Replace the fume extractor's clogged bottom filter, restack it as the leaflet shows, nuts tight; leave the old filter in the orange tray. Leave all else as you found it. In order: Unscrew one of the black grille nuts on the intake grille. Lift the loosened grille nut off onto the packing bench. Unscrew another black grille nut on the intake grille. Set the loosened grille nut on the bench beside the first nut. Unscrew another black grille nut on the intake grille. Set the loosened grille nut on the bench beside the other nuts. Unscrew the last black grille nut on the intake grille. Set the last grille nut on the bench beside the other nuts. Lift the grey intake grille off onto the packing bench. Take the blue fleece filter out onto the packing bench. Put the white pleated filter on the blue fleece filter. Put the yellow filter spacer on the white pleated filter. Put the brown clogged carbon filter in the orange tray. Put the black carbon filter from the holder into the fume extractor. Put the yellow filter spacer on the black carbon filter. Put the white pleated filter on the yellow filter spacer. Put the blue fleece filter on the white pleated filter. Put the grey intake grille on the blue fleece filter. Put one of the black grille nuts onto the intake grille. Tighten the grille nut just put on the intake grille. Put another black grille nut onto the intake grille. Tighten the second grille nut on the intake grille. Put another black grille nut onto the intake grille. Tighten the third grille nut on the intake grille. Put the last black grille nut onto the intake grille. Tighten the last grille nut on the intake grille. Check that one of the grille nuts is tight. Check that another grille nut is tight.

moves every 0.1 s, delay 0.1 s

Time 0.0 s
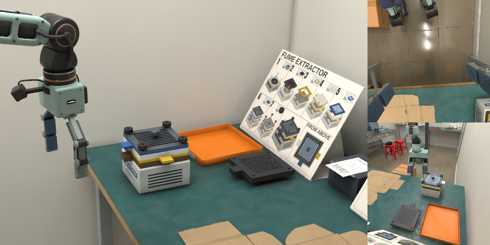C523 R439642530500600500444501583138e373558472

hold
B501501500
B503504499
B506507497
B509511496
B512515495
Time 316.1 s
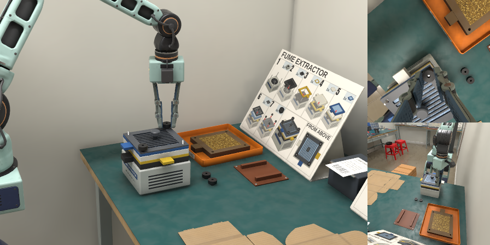C523 R488664644500600500600500501023e415556614

R500500501500507500500
hold
hold
R500500500500501500523
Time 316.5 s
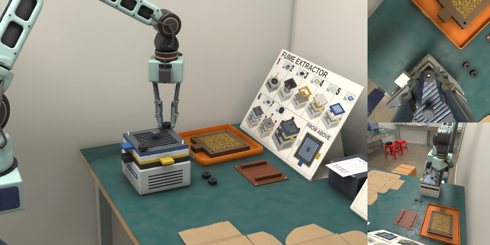C523 R488664644500600499600500491023e414556615

hold
hold
hold
hold
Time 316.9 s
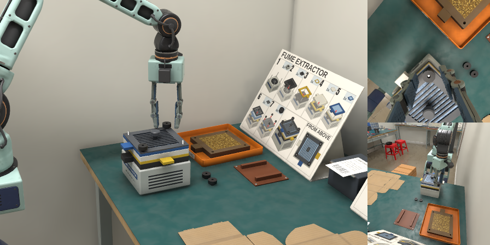C523 R488664644500600500600500490046e414556615

hold
R500496500
R500489500
R503482498500492500500
R508479493500477500500
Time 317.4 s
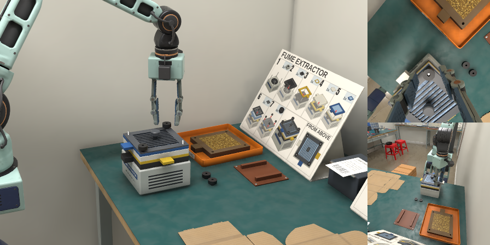C523 R488661644500600500600500492046e414556614

R515483488500463500500
R520491484500454500500
R524499483500450500500
R524503482500448500500
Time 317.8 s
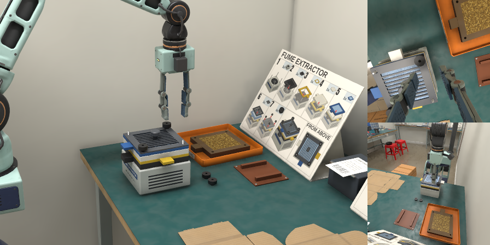C523 R496655639501600500587500549046e417554609

R523505482500448500500
R524506482500447500500
R523507482500449500500
R523509482500448500500
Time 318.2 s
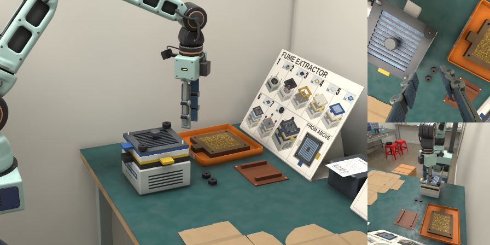C523 R506657631500600500527500596046e427557603

R523511483500448499500
R521515485500449499500
R518518486500448500500
R516522488500448500500
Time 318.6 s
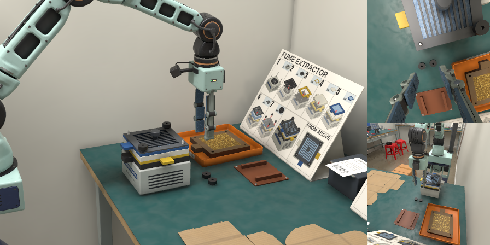C523 R515663624500600500450500587046e437561597

R513525490500448499500
R509527493500449499500
R505529496500448500500
R502530498500449500500
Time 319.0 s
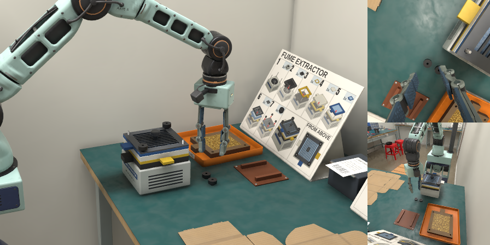C523 R520674620500600500403500526046e445566591

R501530499500454500500
R500529500500464500500
R500525500500477500500
R500515500500491499500
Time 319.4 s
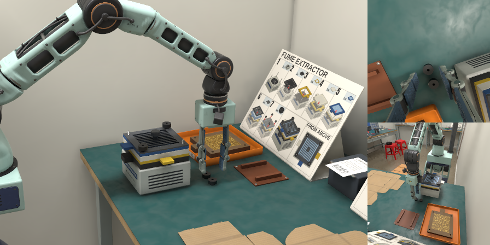C523 R521687620499600500407499464046e452573588

R499507500
R500503500500500500500
hold
hold
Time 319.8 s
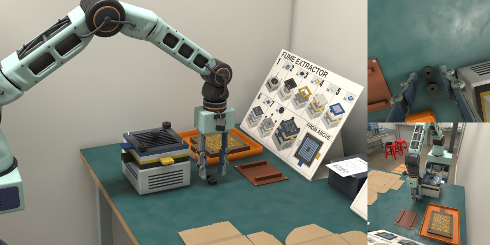C523 R521691620500600500409499460046e453574588

hold
R500506500
R500513500
R500514500
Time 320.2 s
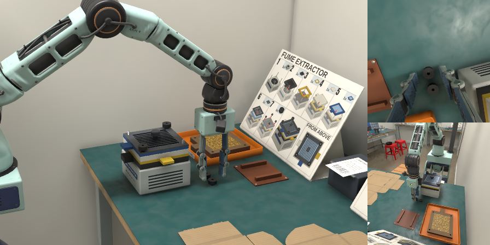C523 R521692620500600500408499460046e453575588

R500509501
R500504500
hold
hold
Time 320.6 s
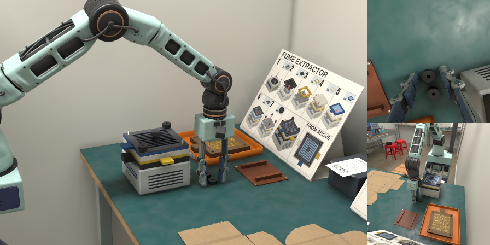C523 R521696620500600500408499460046e455577588

R500500500501500500470
hold
hold
hold
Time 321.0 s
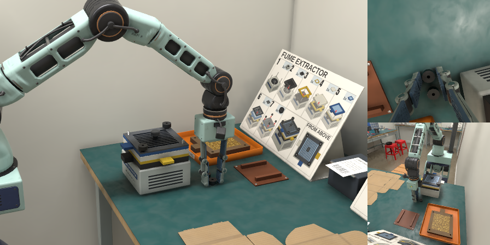C523 R521696620500600501408500460026e455577588

hold
hold
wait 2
R500496500
R500490500500499500500
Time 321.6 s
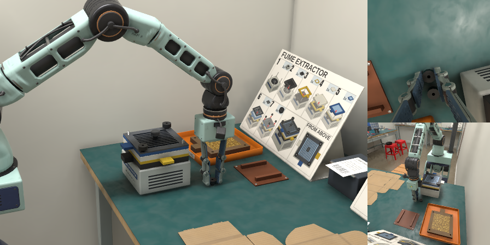C523 R521696620500600501408500460025e455577588

R500474500500492500500
R500459500500484500500
R499448500500476500500
R496443501500471500500
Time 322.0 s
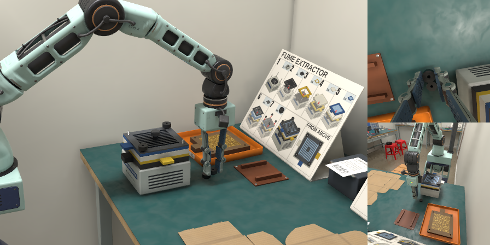C523 R521685620500600501414500449025e452572585

R487445503500470501500
R476450505500470501500
R462463508499470500500
R451474511499470500500
